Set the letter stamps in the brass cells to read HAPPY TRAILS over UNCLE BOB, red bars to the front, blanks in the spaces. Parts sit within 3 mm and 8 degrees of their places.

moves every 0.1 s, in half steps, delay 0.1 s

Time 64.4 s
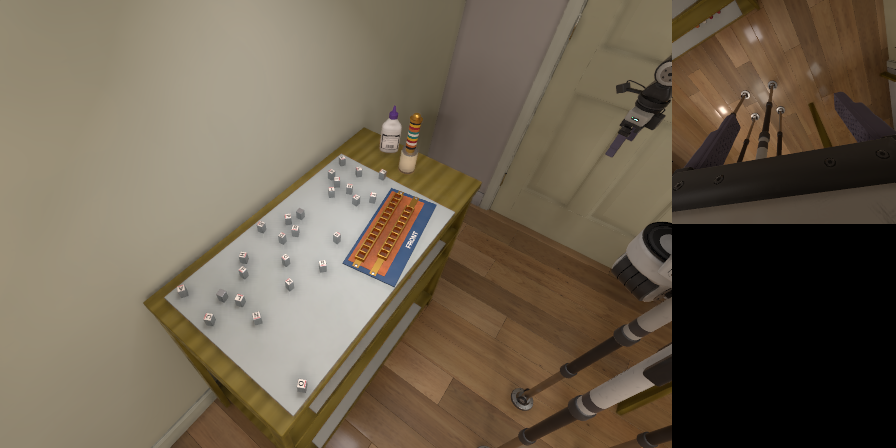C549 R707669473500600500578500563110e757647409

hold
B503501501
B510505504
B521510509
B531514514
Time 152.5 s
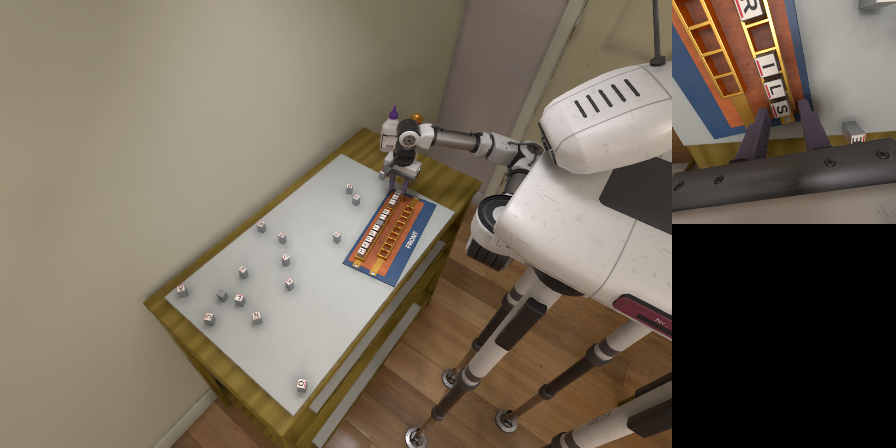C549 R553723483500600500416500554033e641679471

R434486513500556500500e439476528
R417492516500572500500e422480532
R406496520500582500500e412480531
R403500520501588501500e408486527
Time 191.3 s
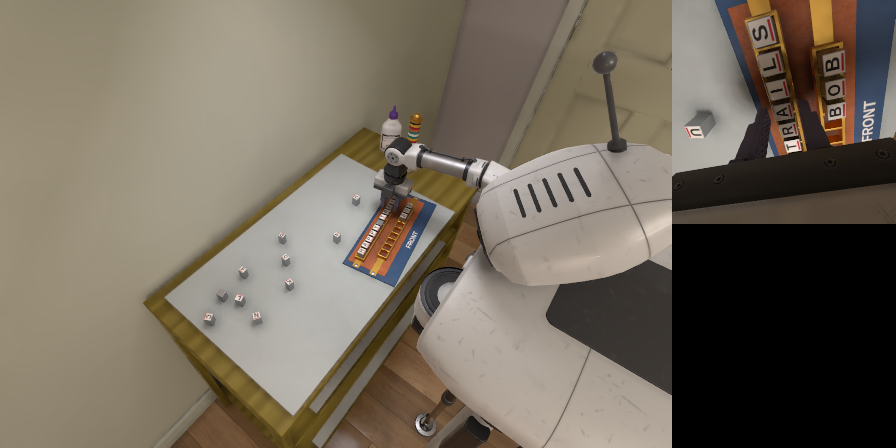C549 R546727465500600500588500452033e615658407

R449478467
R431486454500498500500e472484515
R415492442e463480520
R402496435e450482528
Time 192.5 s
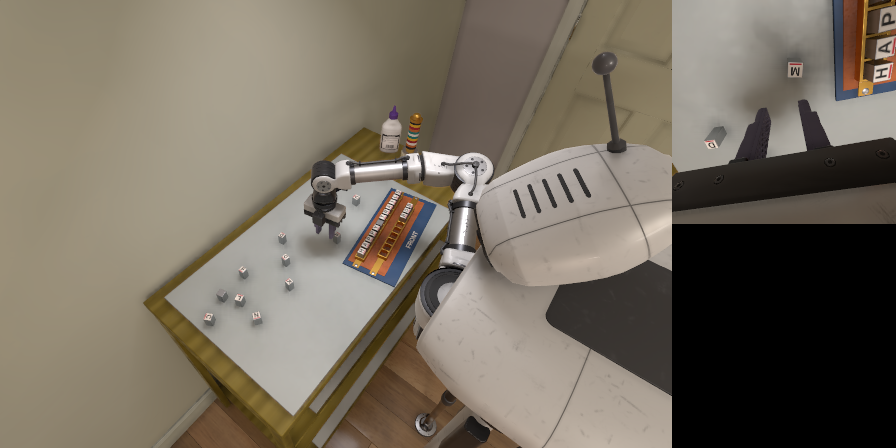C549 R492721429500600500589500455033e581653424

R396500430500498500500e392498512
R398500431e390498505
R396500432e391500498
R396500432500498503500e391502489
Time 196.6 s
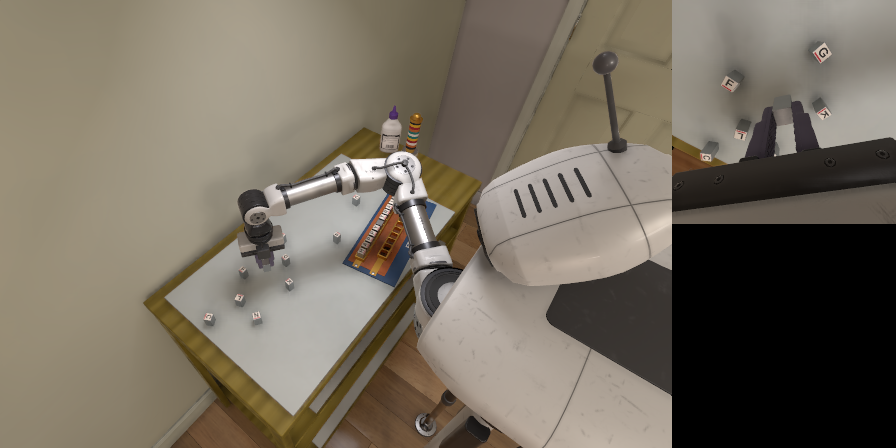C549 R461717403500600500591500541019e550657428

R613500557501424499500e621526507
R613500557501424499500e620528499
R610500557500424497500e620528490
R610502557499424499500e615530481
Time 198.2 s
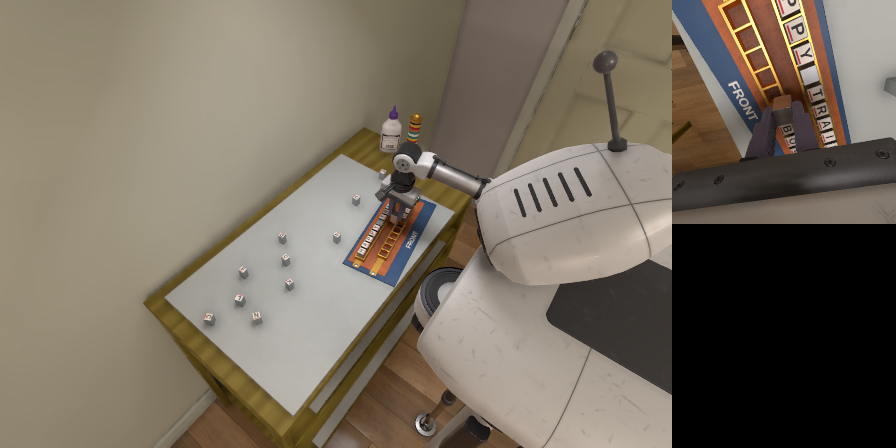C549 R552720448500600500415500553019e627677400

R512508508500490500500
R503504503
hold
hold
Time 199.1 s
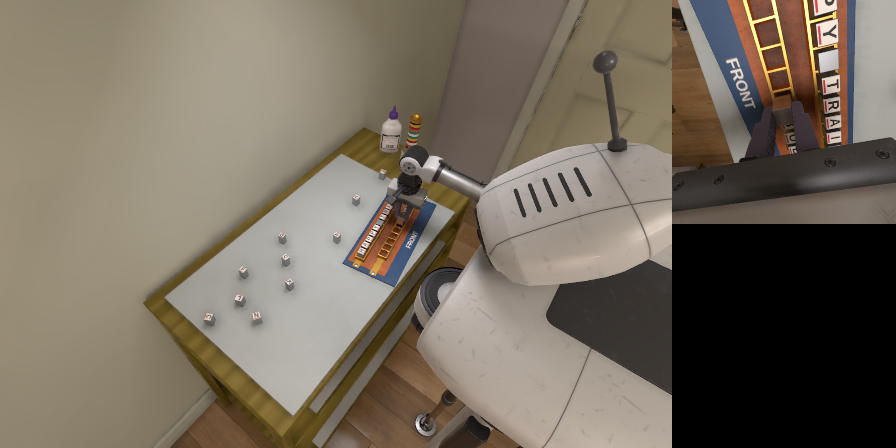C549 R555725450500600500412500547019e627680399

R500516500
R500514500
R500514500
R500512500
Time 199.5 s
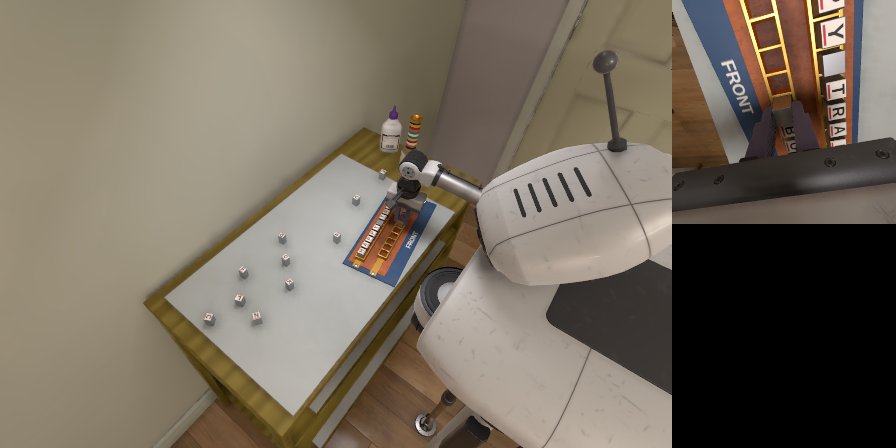C549 R555728450500600500412500547019e628682399

R500508500500500500513
R500504500
R500502500
hold
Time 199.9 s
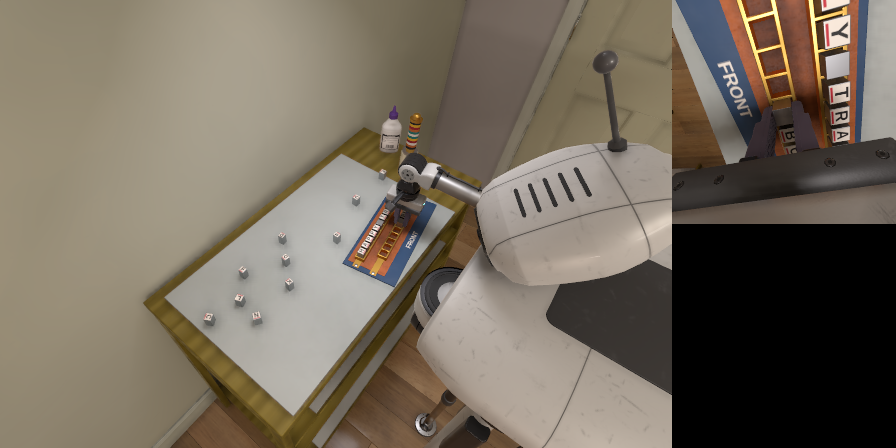C549 R555730450500600500412500547021e628683399

hold
hold
R500498500
R500484500
R500470500500502500500e500476500
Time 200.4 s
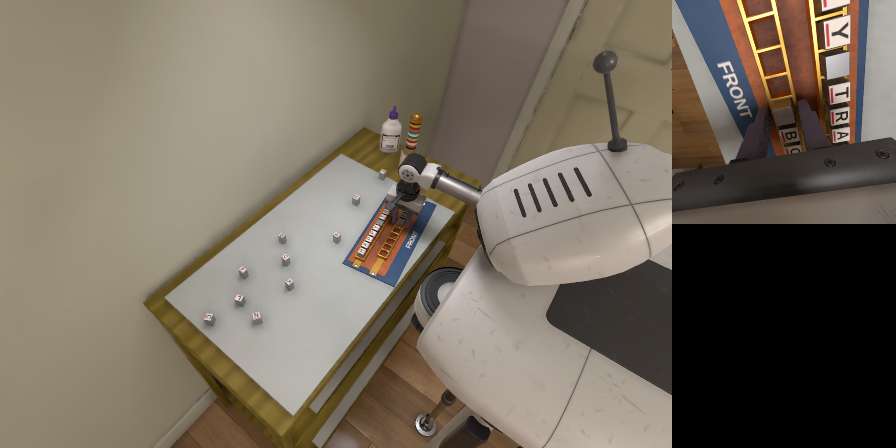C549 R555730450500600500412500547032e628683399

R499464507500510500500e495476506
R496466516500522500500e491480510
R494476527500540500500e487482515
R493486537501558499500e484484518
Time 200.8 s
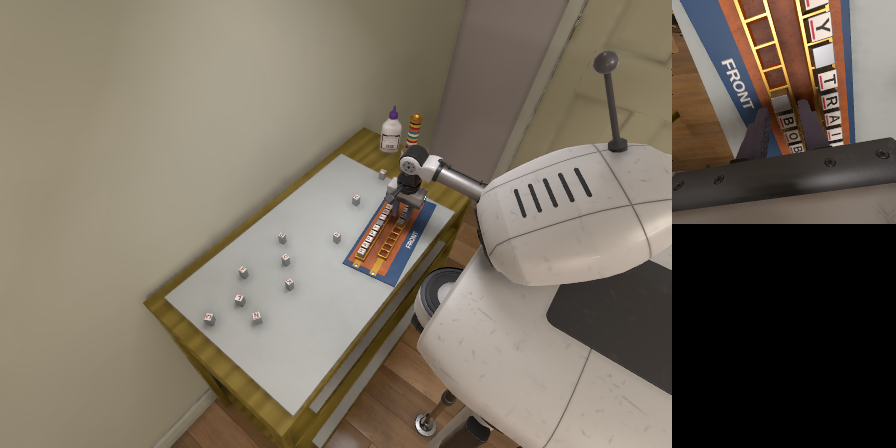C549 R555723451500600500416500555032e627679400

R491492546500572500500e478486524
R490496553500580500500e473488527
R491498557500586500500e469488528
R491500557500586500500e471494525
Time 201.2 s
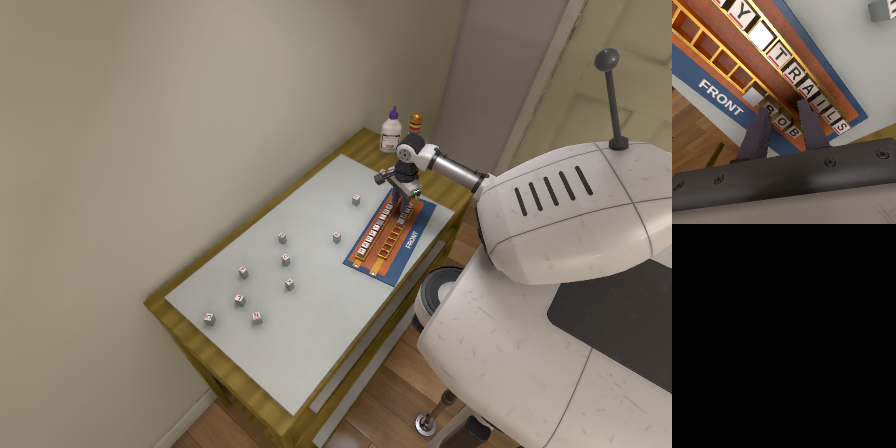C549 R553721463500600500461501592032e620675407

R490498556501586501500e470492527
R490500556503586500500e470492524
R491502554501588499500e466494526
R491500554500588500500e462492527
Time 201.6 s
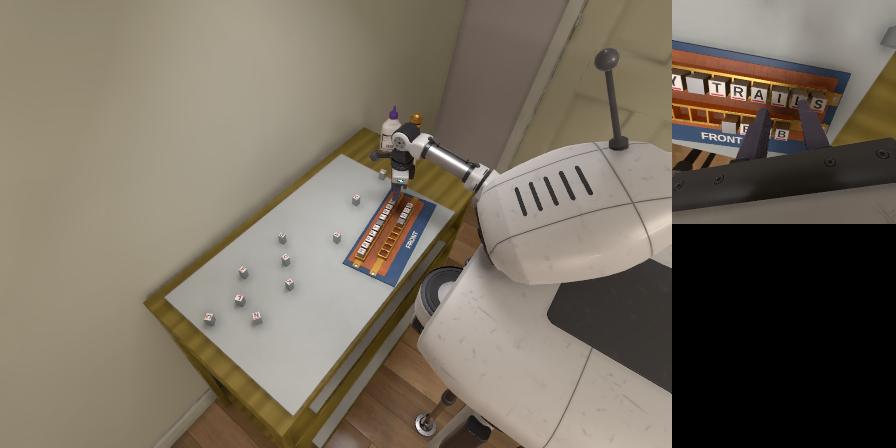C549 R551721473500600500517500599032e615674411

R490498556500586500500e460490526
R490500556501586501500e459494527
R490500556503586500500e459494525
R490500556501586499500
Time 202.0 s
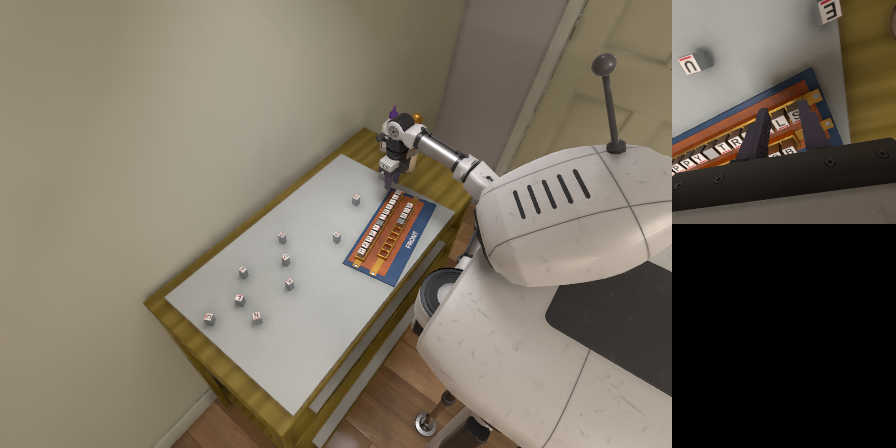C549 R549721487500600500579500561032e603672418

R490500556500586500500
R490500556501586501500
R491502557503586500500e447494522
R491504554503584500500e444492522
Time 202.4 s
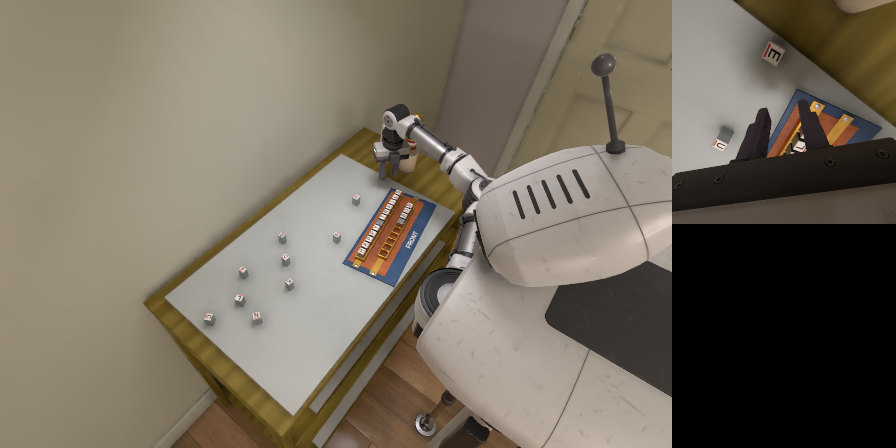C549 R547721499500600499600500501032e592672424

R492508547501574501500
R493514537501560501500
R495516526501540499500
R496514516501524499500
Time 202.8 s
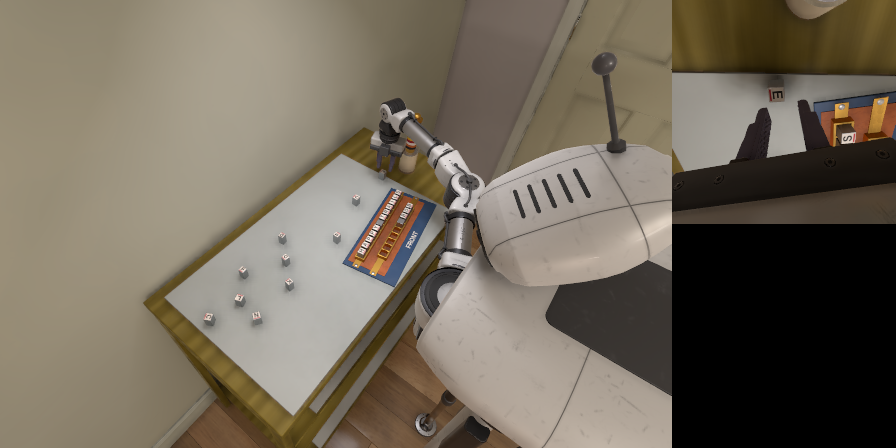C549 R545723508500600500589500455032e584672427

R499508507500512500500
hold
R500500500
hold
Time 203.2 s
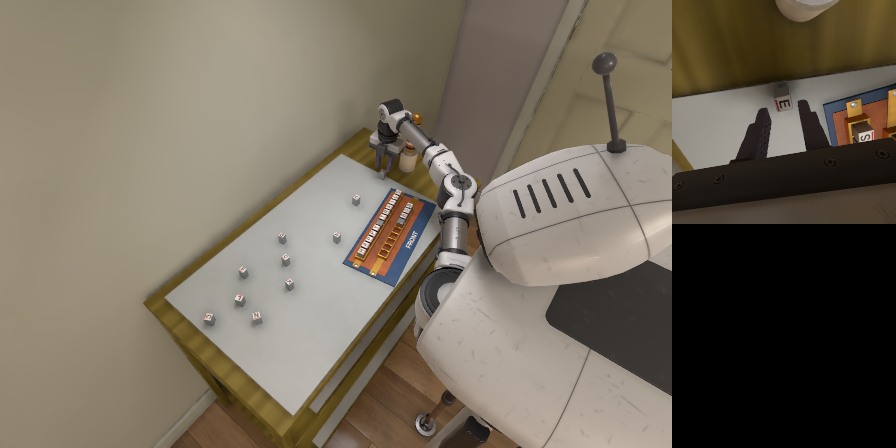C549 R545725510500600500584500445032e581674428

R500502500
R500512500
R500522503
R500526503
R500528500
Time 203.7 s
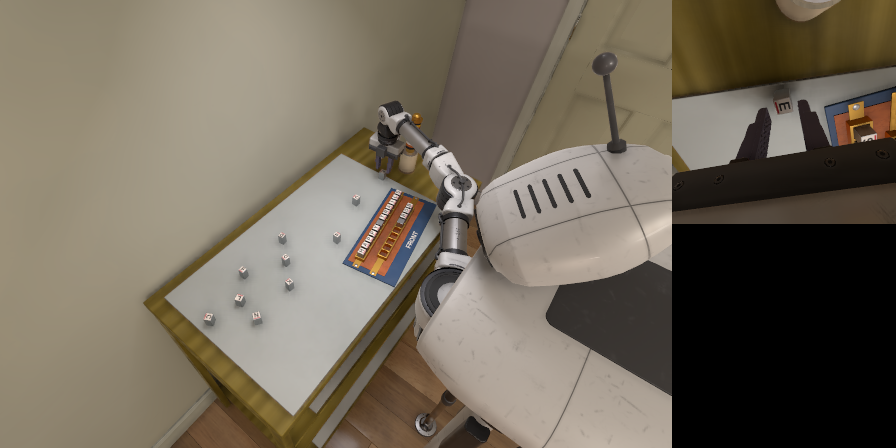C549 R545728510500600500584500445032e580676428

R500522500
R500514500500500500467
R500508500
hold
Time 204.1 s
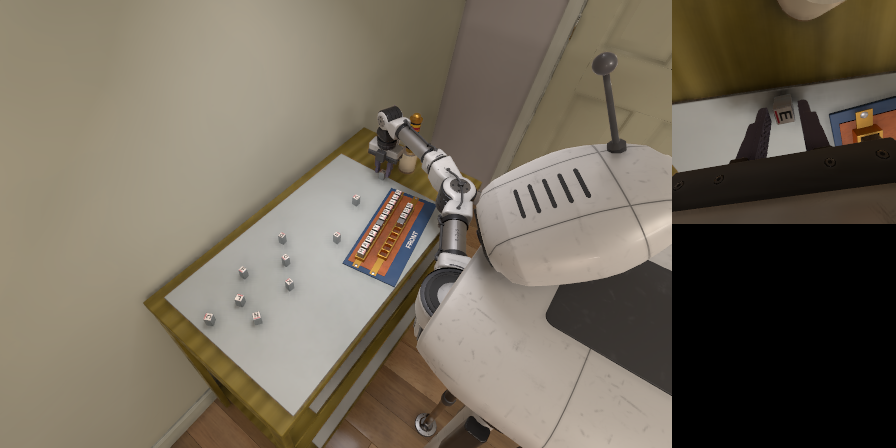C549 R545732510500600500584500445032e581678428

R500500500
hold
hold
R500496500
R500484500e501484499
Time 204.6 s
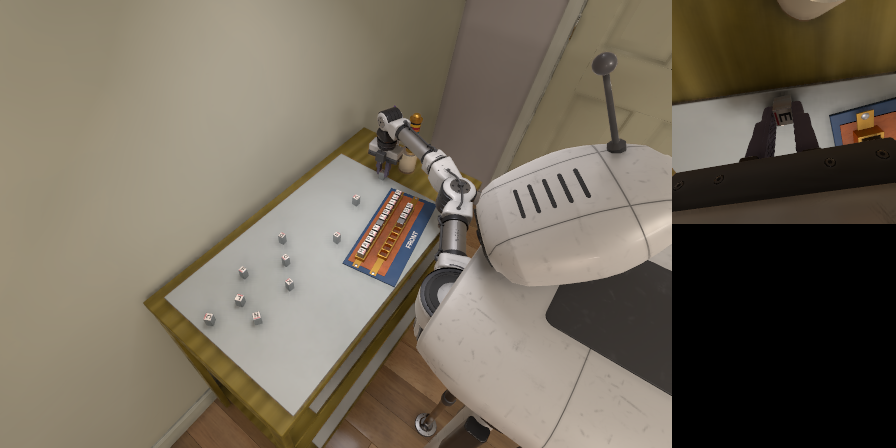C549 R545732510500600500584500445019e581678428

R499468499500498500500
R501448493500488500500
R502438483500476500500
R503448470500460500500
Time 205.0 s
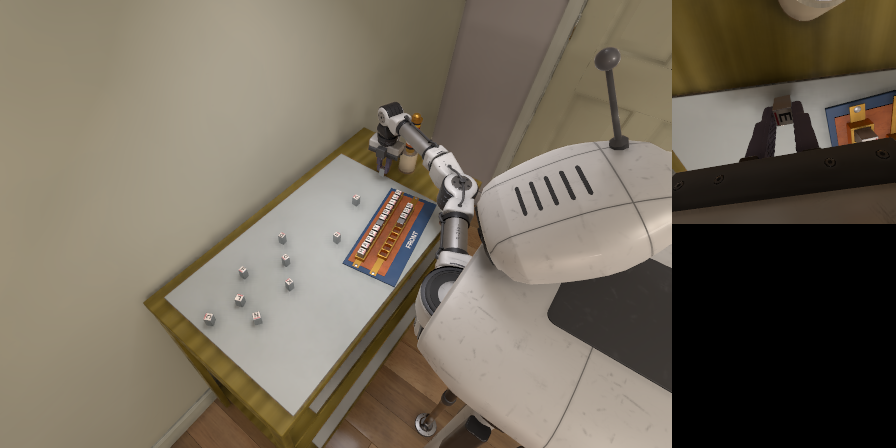C549 R545724509500600500587500451019e583672427

R505468459500444500500e546480482
R506486449500430500500
R507492442499420499500
R507494439497414500500
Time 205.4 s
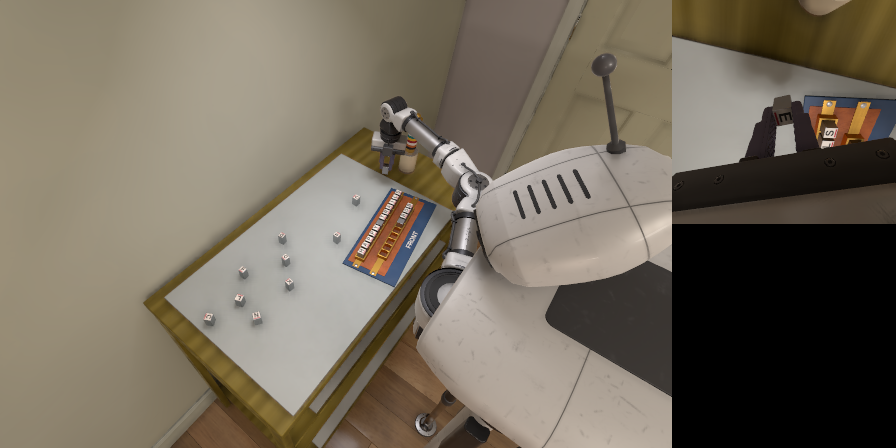C549 R546718500500600501600500494019e594670423

R507498439497412500500e553500475
R507500439499414499500e551500474
R507500439499414499500e544500475
R507500439497414500500e543508474
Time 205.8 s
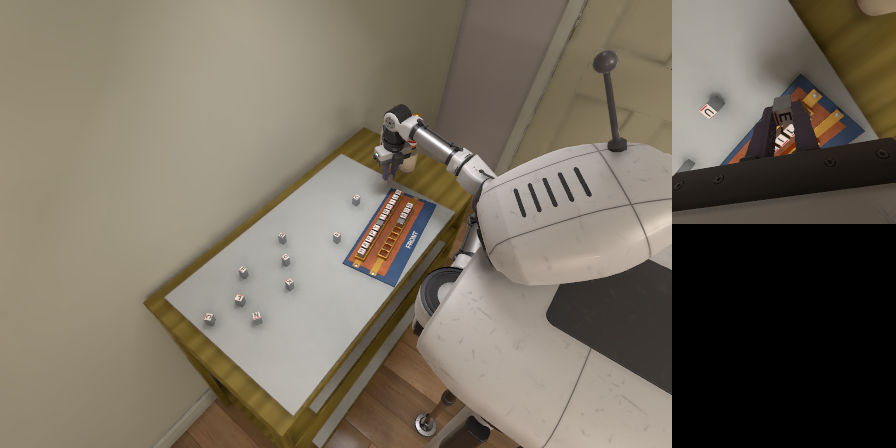C549 R547717486500600500583499556019e605670417

R507500439499414501500e540506474
R507500439500414500500
R507500439500414500500
R506498440499414499500e533510476
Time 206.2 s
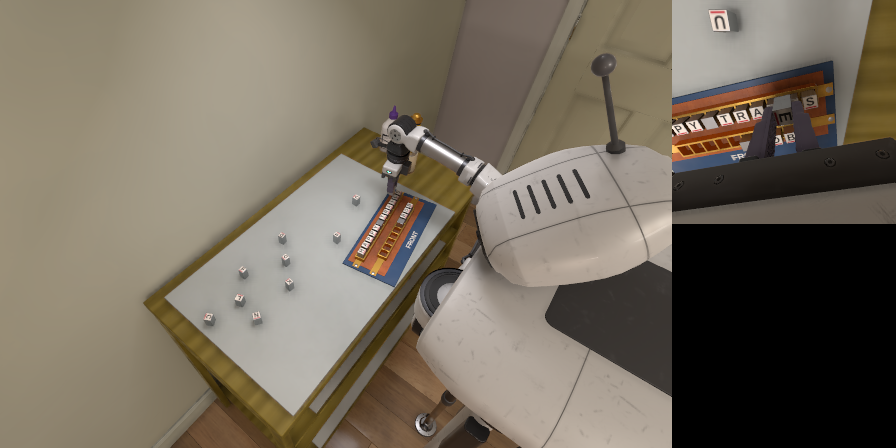C549 R549717473500600501532499595019e614672411

R506500440499414499500e530504476
R507500439499414499500e533510473
R507502439497412500500e529512475
R507502439499412501500e530510473
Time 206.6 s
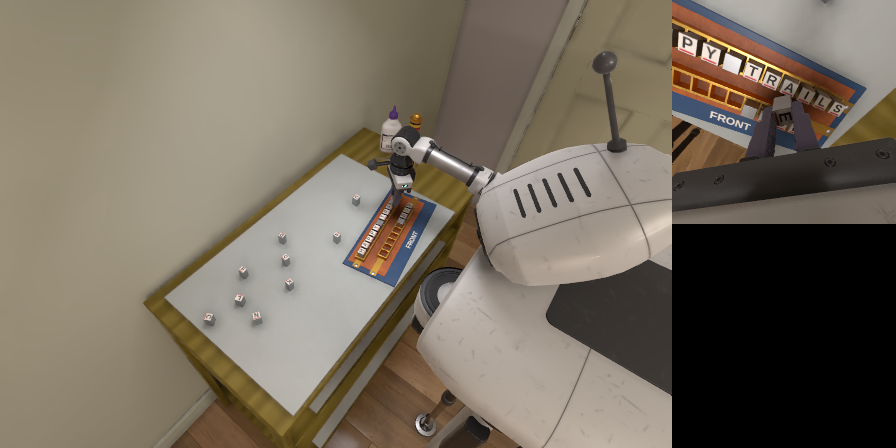C549 R550717459500600500468500595019e621674405

R507504442500416500500e528486469
R506510449500428500500e523480472
R504514457499442499500e519500479
R504514471500458500500e512512487
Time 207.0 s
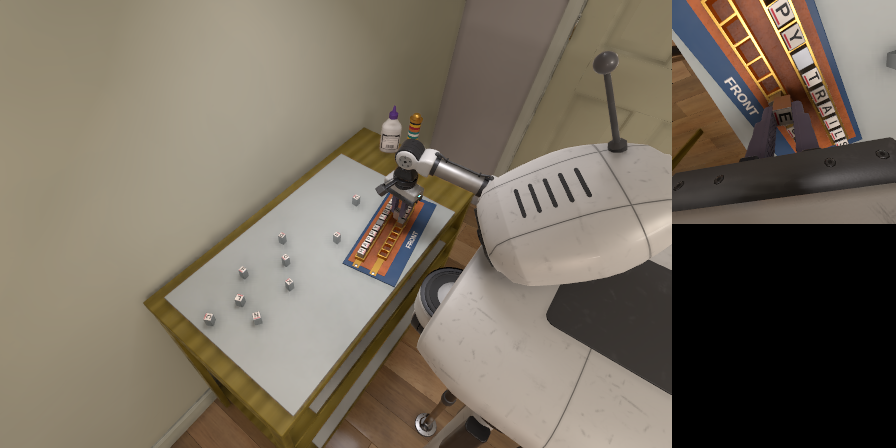C549 R551718449500600500424500565019e626673400

R502514483500474500500e507510493
R501510493
hold
R500500500500500500500
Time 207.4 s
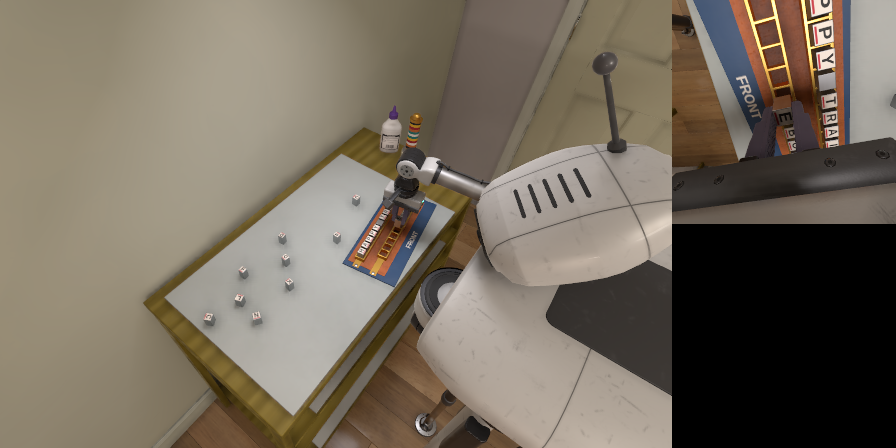C549 R552721444500600500412500548019e628675398

hold
R500500500
R500508500
R500518500
R501522499
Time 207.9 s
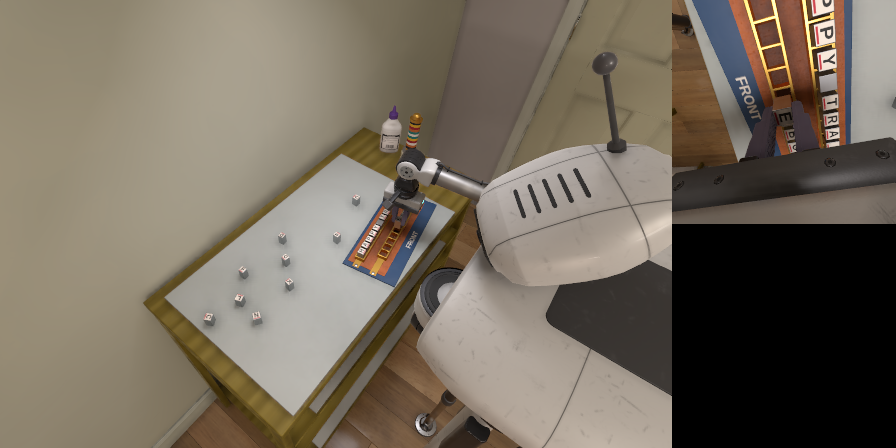C549 R552723444500600500412500547019e628676398

R501522499
R500520500
R497516500
R499514499
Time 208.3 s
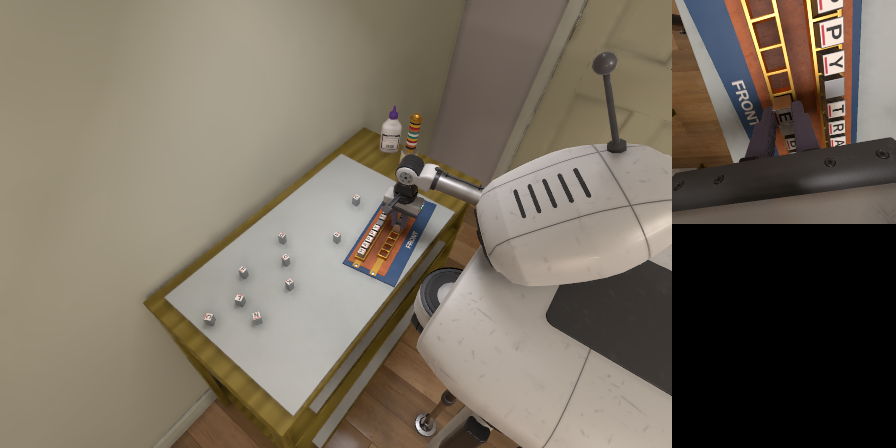C549 R552727444500600500412500548019e628678398

R500514500
R501512501
R500508500500500500514
R500504500
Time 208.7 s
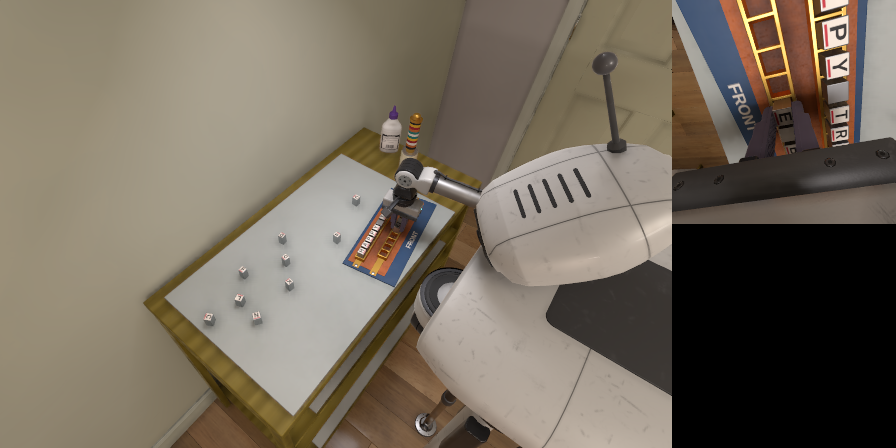C549 R552730444500600500412500548019e628680398

hold
R500500500
hold
hold
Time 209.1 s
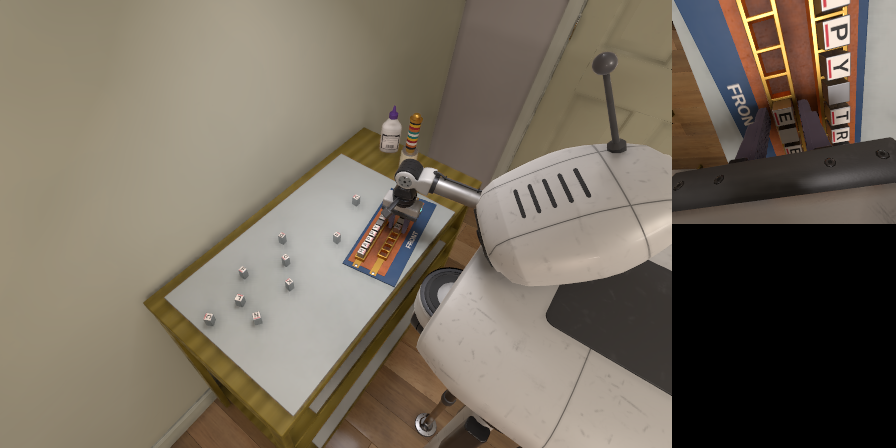C549 R552730444500600500412500548033e628680398

R500498500
R500484500
R499470499
R485466492500494500500e495476506
R471468484500486500500
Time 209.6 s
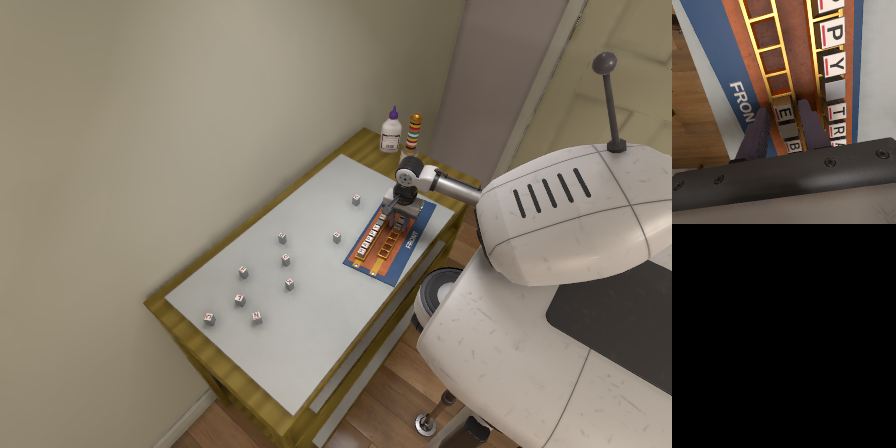C549 R551726444500600500412500547033e628677399

R449478473497478500500
R430486461499470499500
R411492449500460500500e451490547
R398496442500454500500e439488555
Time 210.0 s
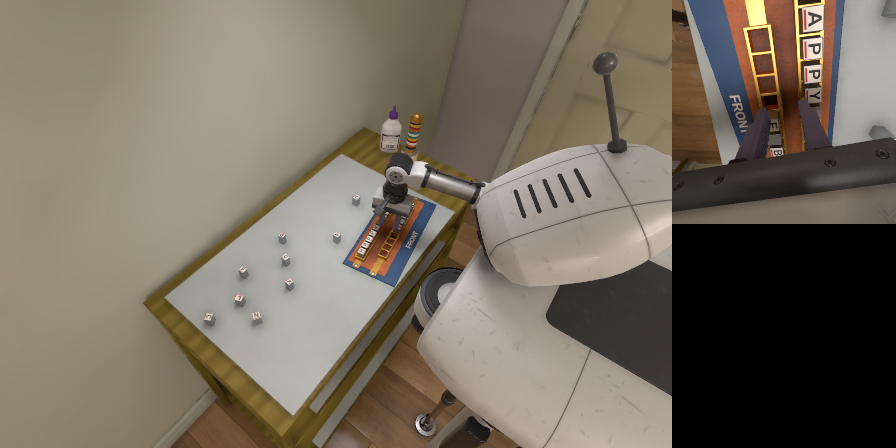C549 R541722438501600500406501533033e623675404

R394498438500454500500e426494560
R393500440499454501500e416494559
R393500440499452501500
R394500438500452500500
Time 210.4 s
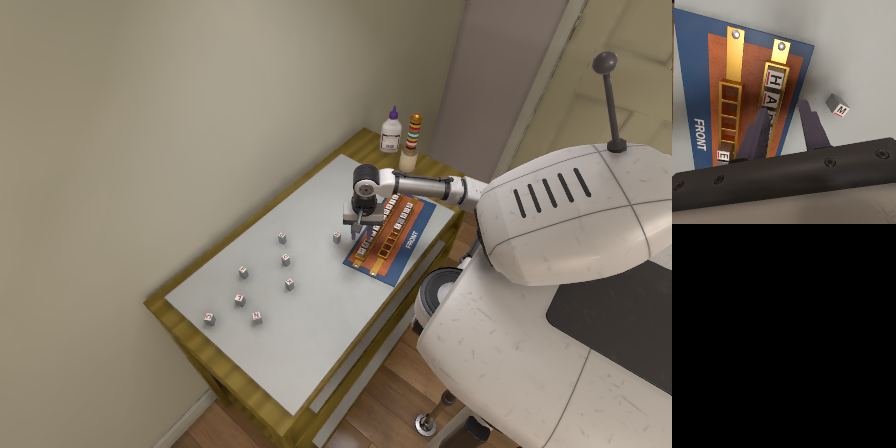C549 R516721424500600500400500494033e601673420

R394500438500452500500e392494547
R394502441499454501500e389494539
R394500441499454501500e380498531
R394500441500452503500e379500522
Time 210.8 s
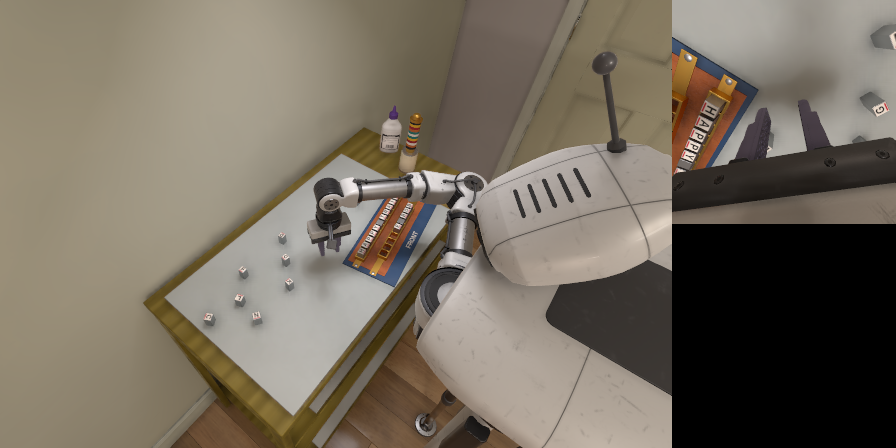C549 R492721411501600500409501459033e576672429

R393500440501452501500e379496514
R394500438500454500500e374498504
R395500440500454500500e375500494
R394500441499452501500e379498484
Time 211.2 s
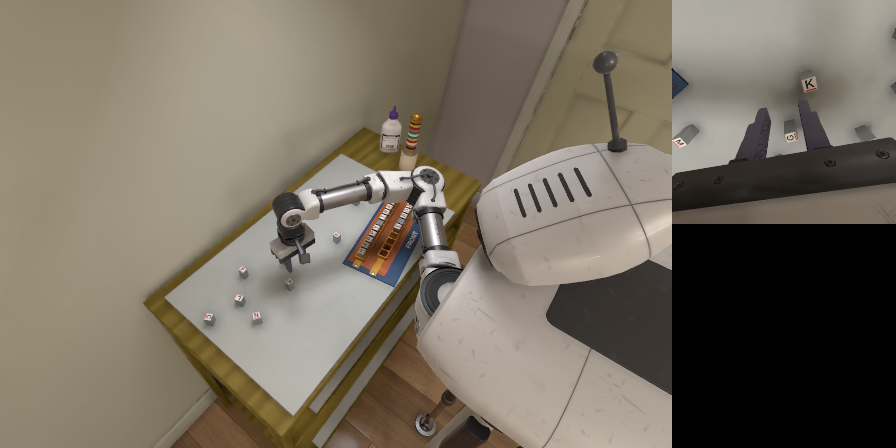C549 R469721398501600500429501430033e548671430

R394502441499452501500
R397506441500454503500
R410512450501462501500
R429514459501468501500e425504469
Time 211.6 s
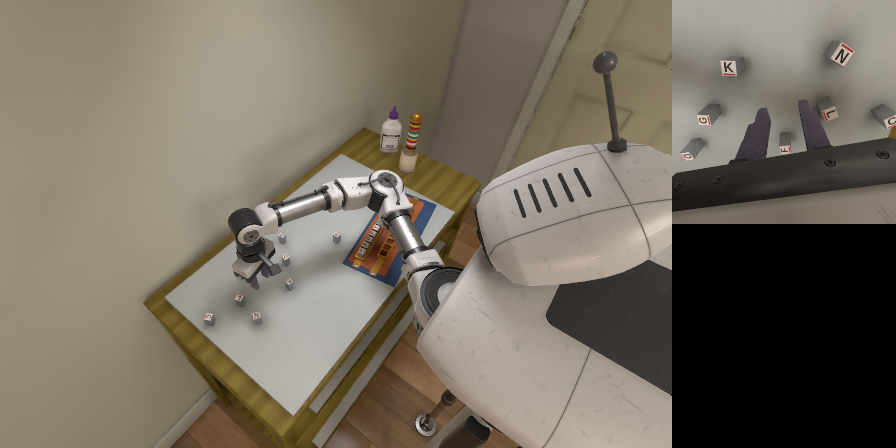C549 R446722386501600500457500409033e524673424

R451514474500478503500e452502478
R471512484499488501500
R487510494500494500500
hold
